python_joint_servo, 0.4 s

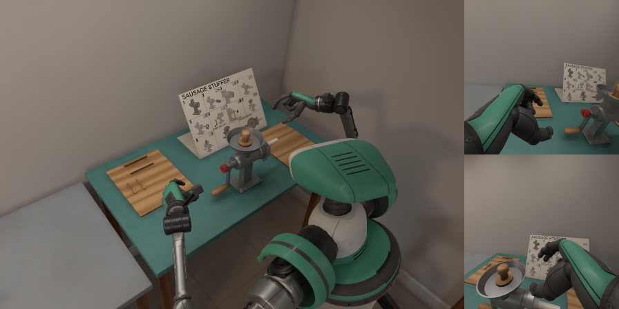R joints 43 52 24 134 72 -84 56, 480 -256 328, 43 59 -68, 90 -23 38, 54, tips 15 12 124, 24 81 126, 6 81 125, -10 40 66, -21 39 59. L joints 68 91 -42 129 -79 29 -129, 514 178 224, 15 -77 -62, -98 -3 -20, 31, tips 15 -15 124, 15 -78 125, 6 -44 74, -10 -40 66, -21 -39 59. Torso joints 135. Base. Camera -71 677 1070, 47 -57 -67, -75 -67 4
right.servo_j([0.748, 0.910, 0.419, 2.344, 1.252, -1.471, 0.981])
right.gripper.move(0.054)
right.move_thumb(0.015, 0.012, 0.124)
right.move_index(0.024, 0.081, 0.126)
right.move_middle(0.006, 0.081, 0.125)
right.move_ring(-0.010, 0.040, 0.066)
right.move_little(-0.021, 0.039, 0.059)
left.servo_j([1.183, 1.597, -0.729, 2.251, -1.387, 0.510, -2.251])
left.gripper.move(0.031)
left.move_thumb(0.015, -0.015, 0.124)
left.move_index(0.015, -0.078, 0.125)
left.move_middle(0.006, -0.044, 0.074)
left.move_ring(-0.010, -0.040, 0.066)
left.move_little(-0.021, -0.039, 0.059)
torso.move(0.135)
base.move(0.000, 0.000, 0.000)

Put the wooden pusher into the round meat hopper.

right.servo_j([0.625, 0.821, 0.598, 2.414, 1.212, -1.471, 0.863])
right.gripper.move(0.053)
right.move_little(-0.021, 0.039, 0.058)
left.servo_j([1.183, 1.596, -0.729, 2.251, -1.388, 0.510, -2.250])
left.move_index(0.015, -0.079, 0.125)
left.move_ring(-0.010, -0.041, 0.065)
